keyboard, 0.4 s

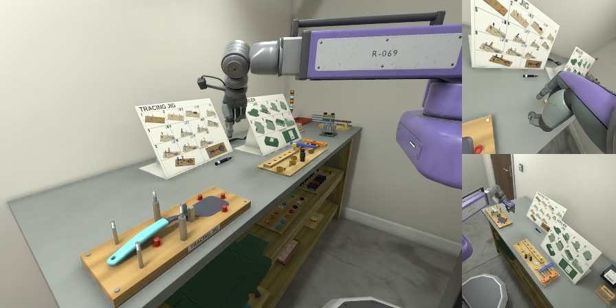R -6 158 683, 1 100 1, -6 -1 100, 14, tips 15 24 122, 15 70 123, 6 36 87, -9 31 78, -18 32 70. Base. Camera 358, 0 32 95, 100 1 0

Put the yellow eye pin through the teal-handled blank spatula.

> d57 f29 w84 e15 j1 x9 thumb 0 2 0 index 0 -1 0 middle 0 -1 -1
